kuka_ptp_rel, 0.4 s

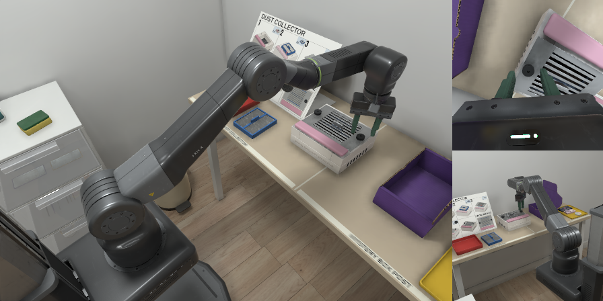R joints 13 70 25 0 86 139, 768 -232 119, -1 0 -100, -47 89 0, 45. Torso joints 425. Camera 25 -478 765, 43 55 -72, 73 -68 -7

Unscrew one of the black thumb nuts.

PTP_REL {A1 -0.08, A2 1.09, A3 1.01, A4 0.00, A5 -2.11, A6 0.08}
